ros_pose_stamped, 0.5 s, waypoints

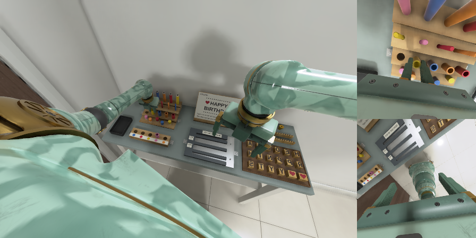R 348 26 1130, 0 0 -100, 0 -100 0, 110. L 457 511 853, 16 7 -98, 36 -93 0, 20. Base. Camera 93 45 1488, 50 36 -79, 59 -81 0
right_pose: {position: {x: 0.3479, y: 0.0255, z: 1.1300}, orientation: {x: 1.000, y: 0.000, z: 0.000, w: 0.000}}
right_gripper: {position: 0.1100}
left_pose: {position: {x: 0.4570, y: 0.5105, z: 0.8533}, orientation: {x: -0.979, y: -0.183, z: -0.087, w: 0.017}}
left_gripper: {position: 0.0198}
base: {forward: 0.0000, left: 0.0000, turn_left: 0.000}

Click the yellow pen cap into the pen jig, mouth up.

right_pose: {position: {x: 0.3477, y: 0.0255, z: 1.1301}, orientation: {x: 1.000, y: 0.000, z: 0.000, w: 0.000}}
left_pose: {position: {x: 0.4273, y: 0.4882, z: 0.8990}, orientation: {x: -0.979, y: -0.183, z: -0.088, w: 0.017}}
left_gripper: {position: 0.0000}
base: {forward: 0.0000, left: -0.0001, turn_left: 0.000}
